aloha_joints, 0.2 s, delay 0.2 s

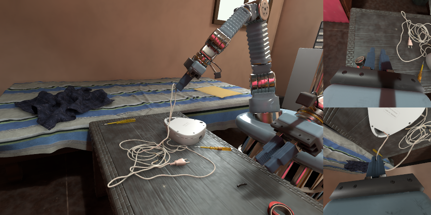R joints -40 15 -29 114 -56 43 71, 544 -234 592, 47 -30 -83, 42 90 -9, 3. L joints -51 30 -61 125 116 17 56, 578 202 523, 70 -12 -70, -17 -99 0, 17. Torso joints 154. Camera 964 404 763, -44 -83 -33, -89 45 6
[-0.895, 0.515, -1.062, 2.178, 2.031, 0.289, 0.974, 0.18, -0.694, 0.266, -0.509, 1.991, -0.976, 0.743, 1.235, 0.03, 0.154]

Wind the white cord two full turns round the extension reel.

[-0.895, 0.516, -1.062, 2.177, 2.031, 0.289, 0.974, 0.18, -0.693, 0.222, -0.546, 2.037, -1.017, 0.705, 1.369, 0.00, 0.154]
